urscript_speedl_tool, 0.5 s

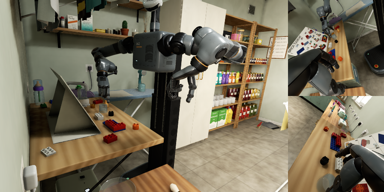R -222 259 984, -1 100 0, 27 0 -96, 71, tips 17 -13 122, 29 105 124, 6 44 75, -13 41 67. L 156 152 650, -1 100 0, 81 0 -58, 43, tips 17 -17 124, 26 -76 125, 6 -76 125, -13 -41 67. Base. Camera 347, 1 23 97, 100 -5 0

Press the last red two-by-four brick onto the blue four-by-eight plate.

speedl(in_tool([-0.003, -0.008, -0.014, -0.01, 0.01, -0.02]), a=5) # right
rq_move(107) # right
set_thumb([0.000, 0.026, 0.003]) # right
set_index([-0.002, -0.014, 0.002]) # right
set_middle([0.000, 0.000, 0.000]) # right
set_ring([0.000, 0.000, 0.000]) # right
speedl(in_tool([0.000, 0.000, 0.000, 0.00, 0.00, 0.00]), a=5) # left
rq_move(141) # left
set_thumb([0.000, 0.000, 0.000]) # left
set_index([0.000, 0.000, 0.000]) # left
set_middle([0.000, 0.000, 0.000]) # left
set_ring([0.000, 0.000, 0.000]) # left
set_base([0.000, 0.000, 0.000])
